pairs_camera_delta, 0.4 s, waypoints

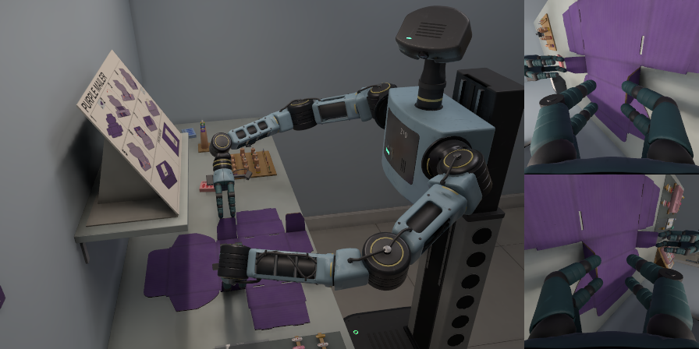R -108 115 1370, 12 95 -31, 8 -31 -95, 33, tips 19 -21 129, 19 28 131, -19 28 131, -19 -21 130. L -75 237 1150, -8 25 97, 11 96 -24, 33, tips 18 21 130, 19 -28 131, -19 -28 131, -19 21 129. Base. Camera 1620, -4 -87 -49

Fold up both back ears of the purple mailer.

R: position x=+10 y=+61 z=-45 rotation rx=-1.0 ry=+0.2 rz=-0.7 grip=+7 thumb thumb_x=+0 thumb_y=-8 thumb_z=+3 index index_x=+0 index_y=+0 index_z=+0 middle middle_x=+0 middle_y=+0 middle_z=+0 ring ring_x=+0 ring_y=-8 ring_z=+2 | L: position x=-9 y=-6 z=+76 rotation rx=+1.2 ry=+0.0 rz=-0.2 grip=+7 thumb thumb_x=+1 thumb_y=+8 thumb_z=+2 index index_x=+0 index_y=+0 index_z=+0 middle middle_x=+0 middle_y=+0 middle_z=+0 ring ring_x=+0 ring_y=+6 ring_z=+2 | base forward=+0 left=+0 turn_left=+0.0
